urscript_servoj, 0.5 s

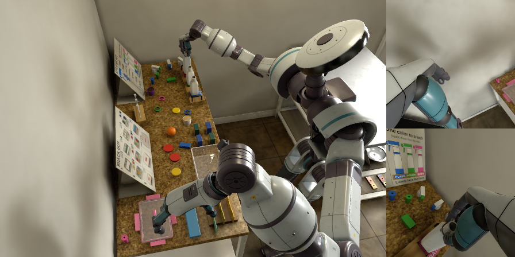R joints 4 55 47 85 28 -83 30, 403 -964 216, -1 -1 -100, 39 -92 0, 20, tips 21 35 153, 30 76 154, 6 74 154. L joints 97 60 -37 97 71 -105 25, 664 446 633, 0 0 -100, -100 0 0, 119, tips 21 14 152, 30 -130 154, 6 -130 154. Torso joints 539. Base. Camera 707 831 1398, -12 -67 -73, -98 21 -3
servoj([0.0658, 0.9525, 0.8227, 1.4800, 0.4817, -1.4501, 0.5283]) # right
rq_move(213) # right
set_thumb([0.021, 0.035, 0.153]) # right
set_index([0.030, 0.076, 0.154]) # right
set_middle([0.006, 0.074, 0.154]) # right
servoj([1.6889, 1.0493, -0.6416, 1.6944, 1.2387, -1.8347, 0.4292]) # left
rq_move(0) # left
set_thumb([0.021, 0.014, 0.152]) # left
set_index([0.030, -0.130, 0.154]) # left
set_middle([0.006, -0.130, 0.154]) # left
set_torso([0.539])
set_base([0.000, 0.000, 0.0000])

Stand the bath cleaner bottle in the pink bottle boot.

servoj([0.0650, 0.9460, 0.7994, 1.4961, 0.4265, -1.4495, 0.5810]) # right
rq_move(245) # right
set_thumb([0.021, 0.044, 0.151]) # right
set_index([0.030, 0.070, 0.152]) # right
set_middle([0.006, 0.070, 0.153]) # right
set_base([0.000, 0.000, 0.0001])
